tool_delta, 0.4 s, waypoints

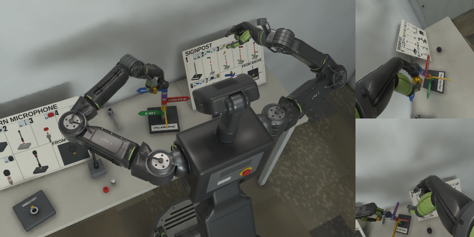R 246 1092 1093, -77 64 -1, -1 0 100, 26, tips 15 18 124, 15 76 126, 6 43 74, -10 40 66, -21 39 60. L -30 1296 1014, 1 100 -4, -69 -2 -72, 20, tips 15 -28 124, 23 -62 125, 6 -63 125, -10 -42 56, -22 -42 50. Base. Camera 1590, 4 83 56, 100 -5 0

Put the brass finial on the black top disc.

R500500499500500500499t500500500i500500500m500500500r500500500l500500500 L467455473501497481485t501484495i499509498m500509497r500501501l501501501 B500500500
